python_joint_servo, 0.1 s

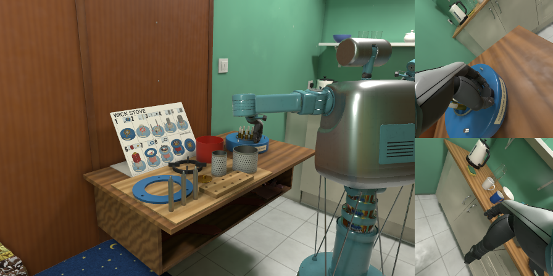R joints 72 99 -37 113 78 -85 44, 423 -521 283, 0 0 -100, 88 -48 0, 96, tips 15 -12 123, 21 106 124, 4 106 125. L joints 106 95 -108 124 92 -44 -15, 408 348 83, -1 0 -100, -75 66 0, 25, tips 15 -25 124, 21 -65 126, 4 -65 125. Torso joints 240. Base. Camera -1010 933 538, 94 -21 -29, -21 -98 2
right.servo_j([1.265, 1.723, -0.649, 1.973, 1.358, -1.476, 0.763])
right.gripper.move(0.096)
right.move_thumb(0.015, -0.012, 0.123)
right.move_index(0.021, 0.106, 0.124)
right.move_middle(0.004, 0.106, 0.125)
left.servo_j([1.852, 1.650, -1.878, 2.172, 1.606, -0.773, -0.264])
left.gripper.move(0.025)
left.move_thumb(0.015, -0.025, 0.124)
left.move_index(0.021, -0.065, 0.126)
left.move_middle(0.004, -0.065, 0.125)
torso.move(0.240)
base.move(0.000, 0.000, 0.000)

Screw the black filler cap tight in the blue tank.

right.servo_j([1.265, 1.722, -0.649, 1.972, 1.357, -1.477, 0.763])
left.servo_j([1.844, 1.591, -1.863, 2.054, 1.879, -0.857, -0.701])
left.gripper.move(0.010)
left.move_thumb(0.016, -0.042, 0.120)
left.move_index(0.020, -0.053, 0.122)
left.move_middle(0.004, -0.060, 0.124)
